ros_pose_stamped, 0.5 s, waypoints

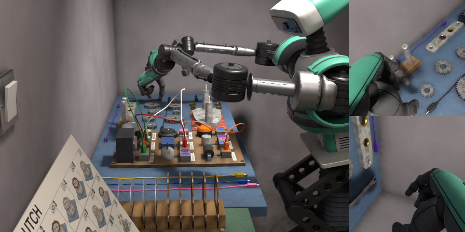R 592 -588 147, 19 -80 -56, 97 23 0, 33, tips 15 14 124, 15 80 125, 6 43 74, -10 40 66, -21 39 60. L 579 -216 134, -16 -35 -92, -92 40 0, 17, tips 15 -24 124, 16 -68 125, 6 -44 74, -10 -40 66, -21 -39 59. Base. Camera 495 1531 591, 1 -96 -29, -100 0 -2
right_pose: {position: {x: 0.5919, y: -0.5877, z: 0.1471}, orientation: {x: 0.547, y: 0.695, z: -0.290, w: 0.366}}
right_gripper: {position: 0.0332}
right_thumb: {thumb_x: 0.0150, thumb_y: 0.0135, thumb_z: 0.1240}
right_index: {index_x: 0.0153, index_y: 0.0800, index_z: 0.1252}
right_middle: {middle_x: 0.0061, middle_y: 0.0434, middle_z: 0.0742}
right_ring: {ring_x: -0.0100, ring_y: 0.0404, ring_z: 0.0664}
right_little: {little_x: -0.0211, little_y: 0.0388, little_z: 0.0597}
left_pose: {position: {x: 0.5791, y: -0.2164, z: 0.1345}, orientation: {x: 0.537, y: -0.821, z: 0.105, w: 0.163}}
left_gripper: {position: 0.0166}
left_thumb: {thumb_x: 0.0153, thumb_y: -0.0244, thumb_z: 0.1242}
left_index: {index_x: 0.0156, index_y: -0.0682, index_z: 0.1255}
left_middle: {middle_x: 0.0061, middle_y: -0.0438, middle_z: 0.0745}
left_ring: {ring_x: -0.0099, ring_y: -0.0405, ring_z: 0.0661}
left_little: {little_x: -0.0212, little_y: -0.0389, little_z: 0.0595}
base: {forward: 0.0000, left: 0.0000, turn_left: 0.000}

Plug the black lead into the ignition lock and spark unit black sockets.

right_pose: {position: {x: 0.5878, y: -0.5817, z: 0.1451}, orientation: {x: 0.572, y: 0.694, z: -0.273, w: 0.340}}
right_gripper: {position: 0.0330}
right_index: {index_x: 0.0153, index_y: 0.0801, index_z: 0.1252}
right_middle: {middle_x: 0.0057, middle_y: 0.0434, middle_z: 0.0732}
right_ring: {ring_x: -0.0100, ring_y: 0.0405, ring_z: 0.0664}
right_little: {little_x: -0.0209, little_y: 0.0387, little_z: 0.0598}
left_pose: {position: {x: 0.5782, y: -0.2170, z: 0.1345}, orientation: {x: 0.537, y: -0.821, z: 0.105, w: 0.164}}
left_gripper: {position: 0.0164}
left_thumb: {thumb_x: 0.0154, thumb_y: -0.0243, thumb_z: 0.1242}
left_index: {index_x: 0.0155, index_y: -0.0685, index_z: 0.1255}
left_middle: {middle_x: 0.0057, middle_y: -0.0439, middle_z: 0.0740}
left_ring: {ring_x: -0.0100, ring_y: -0.0406, ring_z: 0.0659}
left_little: {little_x: -0.0205, little_y: -0.0389, little_z: 0.0588}
base: {forward: 0.0000, left: -0.0003, turn_left: 0.000}
